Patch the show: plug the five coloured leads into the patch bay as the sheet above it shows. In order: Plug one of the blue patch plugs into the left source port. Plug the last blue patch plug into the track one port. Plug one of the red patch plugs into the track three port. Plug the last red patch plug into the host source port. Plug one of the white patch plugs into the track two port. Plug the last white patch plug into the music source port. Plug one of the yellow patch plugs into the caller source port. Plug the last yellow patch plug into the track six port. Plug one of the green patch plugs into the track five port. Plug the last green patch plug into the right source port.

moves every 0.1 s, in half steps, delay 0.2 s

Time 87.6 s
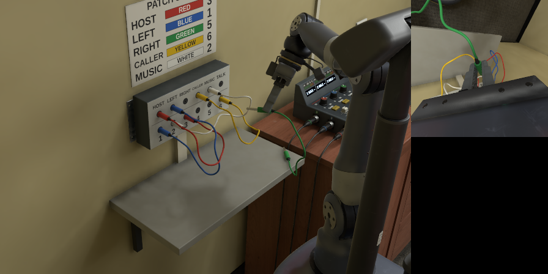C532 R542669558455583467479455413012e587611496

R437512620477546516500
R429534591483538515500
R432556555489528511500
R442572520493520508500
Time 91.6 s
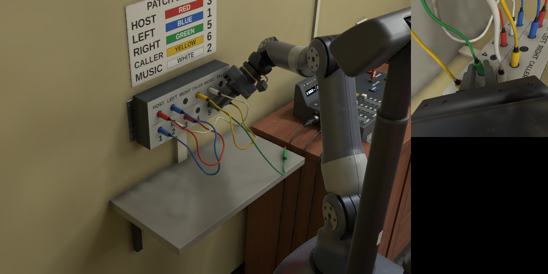C532 R508689593428565477452429449019e575621532

R562440527
R574456524504506494500
R585492516511520485500
R590532505516534477500
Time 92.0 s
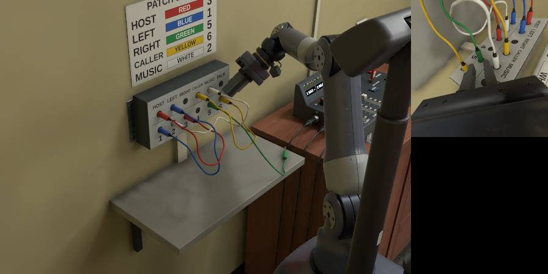C532 R519679598428566477451429449019e579621532

R592566497518542469500
R595586493519546461500
R595590491515546459500
R589594491511546457500
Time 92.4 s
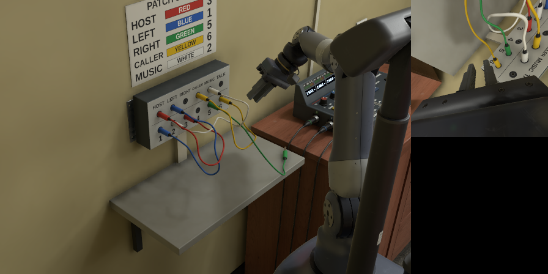C532 R538688600440580504427447457019e584615520

R579598492507546454500
R565602491503546454500
R551604490499544454500
R537592491499540464500
